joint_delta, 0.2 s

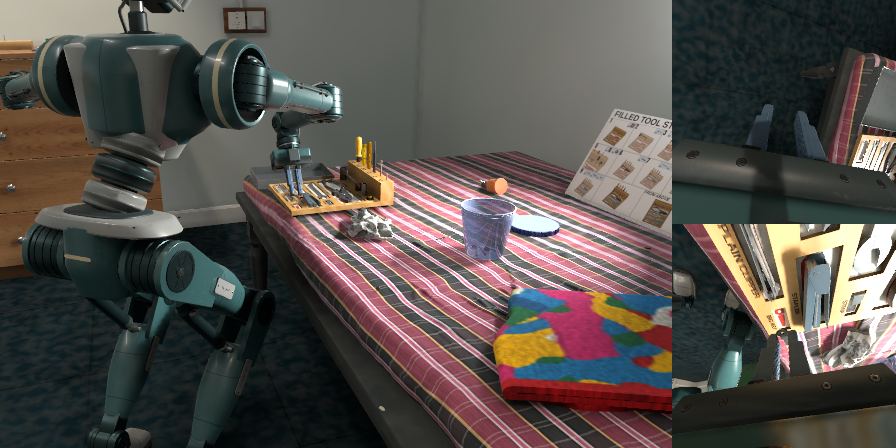R joints 76 15 -100 63 89 -103 10, 459 -153 67, -40 -33 -85, 64 -77 0, 12. L joints 56 69 -58 118 65 -81 85, 459 314 182, 34 0 -94, 60 -77 22, 28. Torso joints 201. Base. Camera -1064 -846 575, 88 33 -34, 35 -94 0

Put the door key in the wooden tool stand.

R489489496478492509494488 B500500500
